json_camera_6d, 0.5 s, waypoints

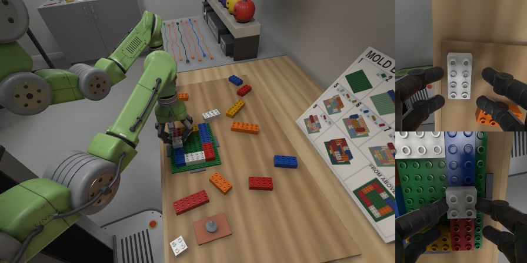R -71 16 689, 9 69 71, -98 18 -5, 24, tips 18 -19 145, 18 21 146, -18 33 146, -18 -33 146. L -148 -210 915, 9 69 71, 98 -20 7, 40, tips 19 30 145, 18 -26 145, -18 -27 145, -18 26 145. Base. Camera 1356, -9 -69 -72
{"right": {"position": [-0.071, 0.016, 0.689], "rotation": [0.165, 0.698, -0.697, -0.982, 0.179, -0.053], "gripper": 0.024, "thumb": [0.018, -0.019, 0.145], "index": [0.018, 0.021, 0.146], "middle": [-0.018, 0.033, 0.146], "ring": [-0.018, -0.033, 0.146]}, "left": {"position": [-0.148, -0.210, 0.915], "rotation": [-0.192, -0.693, 0.695, 0.978, -0.197, 0.073], "gripper": 0.040, "thumb": [0.019, 0.030, 0.145], "index": [0.018, -0.026, 0.145], "middle": [-0.018, -0.027, 0.145], "ring": [-0.018, 0.026, 0.145]}, "base": [0.000, 0.000, 0.000]}

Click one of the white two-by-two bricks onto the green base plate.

{"right": {"position": [-0.071, 0.018, 0.692], "rotation": [0.166, 0.698, -0.697, -0.982, 0.180, -0.053], "gripper": 0.010, "thumb": [0.018, 0.014, 0.127], "index": [0.018, -0.027, 0.115], "middle": [-0.018, 0.032, 0.146], "ring": [-0.018, -0.032, 0.146]}, "left": {"position": [-0.148, -0.210, 0.915], "rotation": [-0.192, -0.693, 0.695, 0.978, -0.197, 0.073], "gripper": 0.050, "thumb": [0.019, 0.033, 0.146], "index": [0.018, -0.033, 0.147], "middle": [-0.018, -0.033, 0.147], "ring": [-0.018, 0.033, 0.147]}, "base": [0.000, 0.000, 0.000]}
